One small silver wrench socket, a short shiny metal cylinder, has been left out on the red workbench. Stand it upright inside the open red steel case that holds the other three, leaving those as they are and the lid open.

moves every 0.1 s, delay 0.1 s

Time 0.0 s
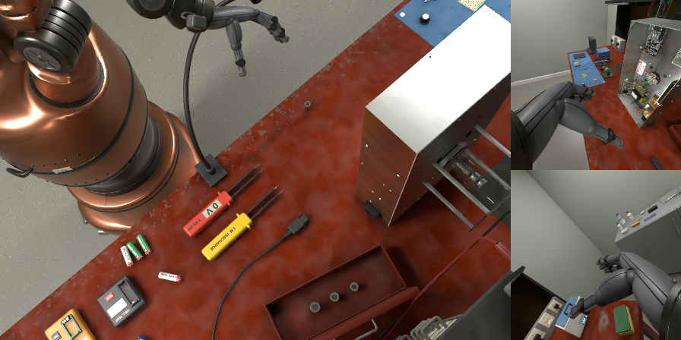C569 R300694276567499426426510433081t513490603i518589604m503590605r489590602e268625345 L471689372541574447429489430080t513510603i518411604m503411605r489410602e376604393

hold
Lm500501500
Li498500500m500516499r500509501
Li496500500m500537488r500536496
Li496500500m501547468r502554473
Li497500500m502536463r502545457
Lm502517472r502522461
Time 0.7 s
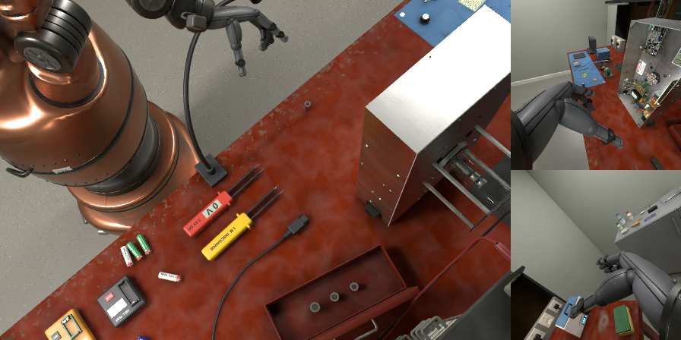C569 R300694276567499426426510433081t513490603i518589604m503590605r489590602e268625345 L471689372541574447429489430065t513510603i514411604m504454585r490456589e376604393

hold
Lm500502494
Lt500499500i500501500m500500496r500499496
L502505500500499501500t500488501i500511501
L505513500501496503500t500486501i500514501
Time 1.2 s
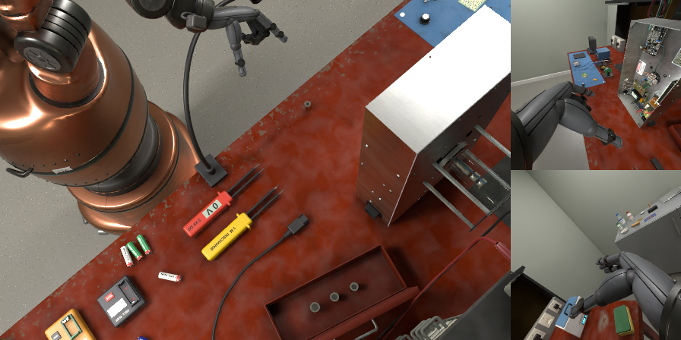C569 R300694276567499426426510433081t513490603i518589604m503590605r489590602e268625345 L471690372541574447429489430059t513510603i513412604m505464563r491467557e376604393

L512522499502493505500t500486501i500515501
L520530496502490507500t500488500i500513500
L525534495502487508500t500498500i500502500
L526535496503485508500t500486499i500513499m500500499r500500498
L523536497504484507500t500496500i500504500m500501500r500500499
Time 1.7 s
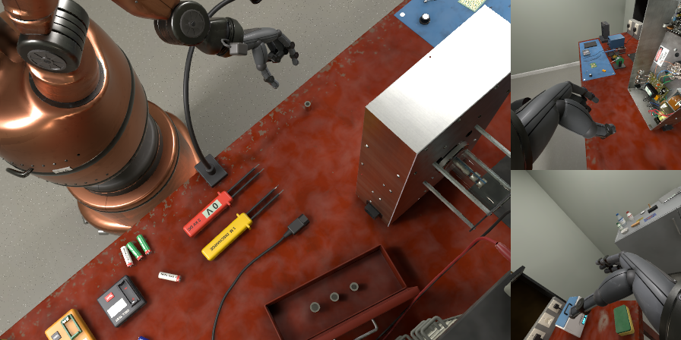C569 R300694276567500426426510433081t513490603i518589604m503590605r489590602e268625345 L481705371541581457445485418033t513493605i513430605m505463563r491466556e395607385

L520537499505483506500m500501500
L516538502505483504500t500495499i500507499m499500500
L511538504505483502500t501480496i502520495m500500498r500500498
L505538506506482499500t500494499i500505499m500499500r501500500
L499538508506482498500t500505501i499492501r500500501
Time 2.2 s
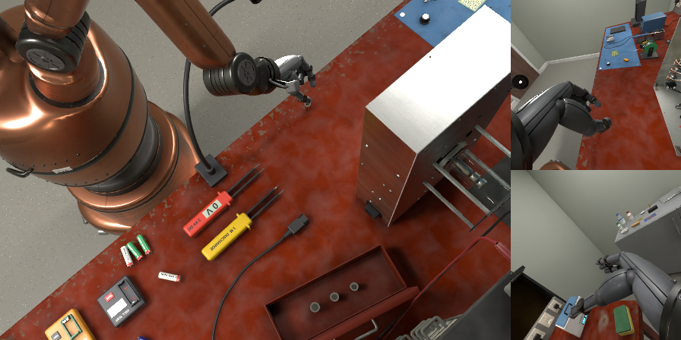C569 R300694276567500426426510433081t513490603i518589604m503590605r489590602e268625345 L490726372544587479475490404008t513477603i514448603m505464561r491466554e422620381

L493537510505483496500
L486535512504483495500
L481533513504484494500
L478532513503484493500e520530492
L476531513502485492500
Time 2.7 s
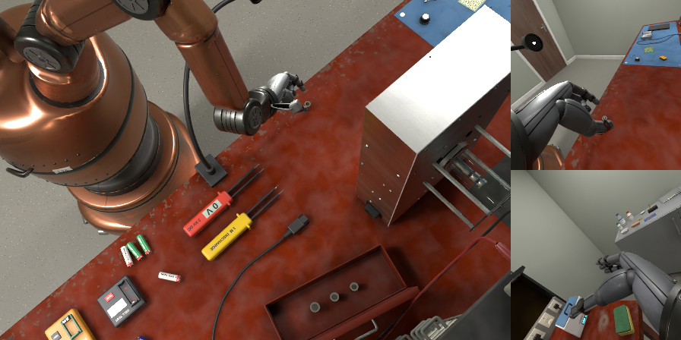C569 R300694276567500426426510433081t513490603i518589604m503590605r489590602e268625345 L483745379555584503507499400024t513486605i513436605m505463562r491466555e437637374

L477531514502486492500
L485527512502489494500
L495521508501494496500
L500513505
L501505502
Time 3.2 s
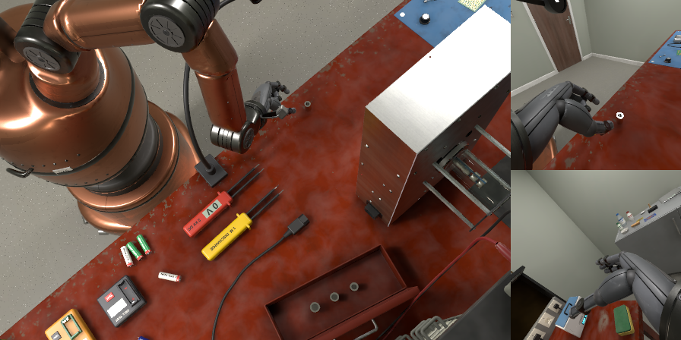C569 R300694276567500426426510433081t513490603i518589604m503590605r489590602e268625345 L476760386562576517526500403024t513486605i513436605m505463562r491466555e445652370

L501501501
L501500500500499500500
hold
L500499500
Lt500498500
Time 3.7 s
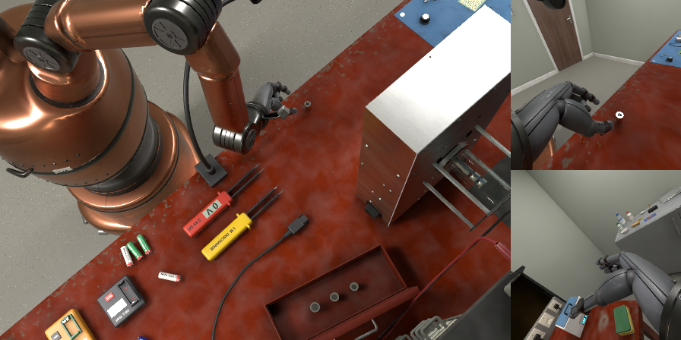C569 R300694276567500426426510433081t513490603i518589604m503590605r489590602e268625345 L476761386562576517526500404024t513486605i513436605m505463562r491466555e446654369

L502502501t500494499i500504500
L506507502t501480495i502518496m500500498r500500498
L511511503t500493499i501506499m500501500r501500500
L513515503t501480495i502518495m500500498r500500498
L513515503t499508502i499493502m500500501r500500501
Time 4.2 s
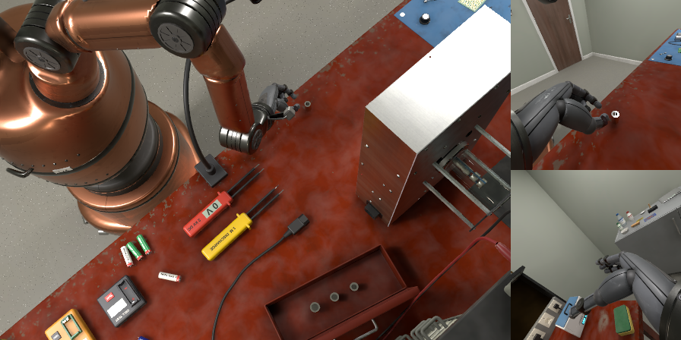C569 R300694276567500426426510433081t513490603i518589604m503590605r489590602e268625345 L480764387562576517526500404006t513474602i514446603m505464561r492466555e447657370

L512514503
L510511503
L506507502e504509505
L503504501e503506505
L502502501e501502501
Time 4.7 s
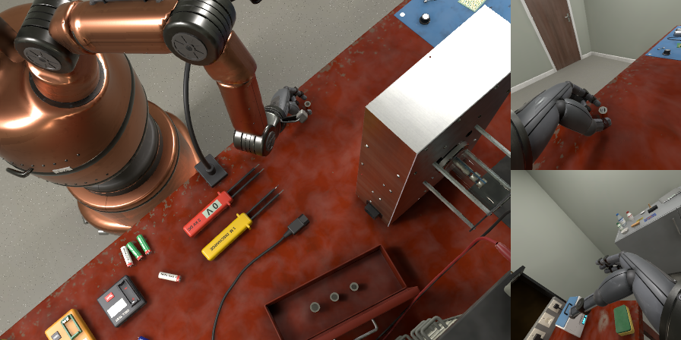C569 R300694276567499426426510433081t513490603i518589604m503590605r489590602e268625345 L485770388562576517527500404016t512481604i513440605m505463562r492466555e450664371

L501501500499501500500
hold
L500499500500500500500
hold
L500500500t501499500
L499499500t501495500i500504500
L499498499t500495500
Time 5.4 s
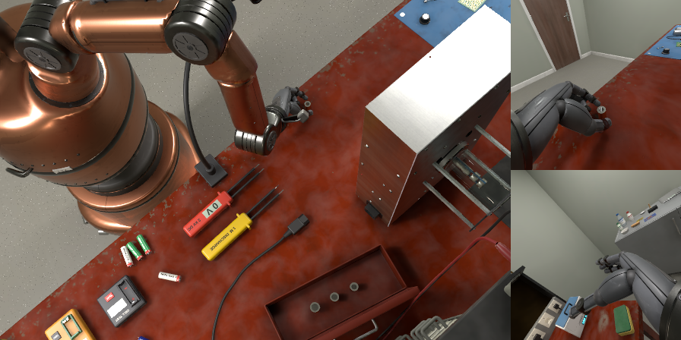C569 R300694276567499426426510433081t513490603i518589604m503590605r489590602e268625345 L485771388562577517526500403017t512481604i513440605m505463562r492466555e450664371

L500497499i500504500
Lt500497500i500504500
Lt500497500i500504500
Li500504500
Lt500497500i500504500
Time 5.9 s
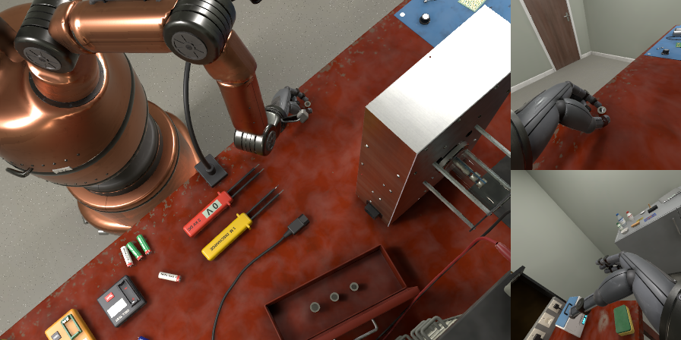C569 R300694276567499426426510433081t513490603i518589604m503590605r489590602e268625345 L485770388562577517526500403008t513476604i513446605m505463562r492466555e450664371

Lt500497500i500504500
Lt500496500i501505500
Lt500498499i500503499
Lt500495498i501505498m500500498r500500498
Lm500500497
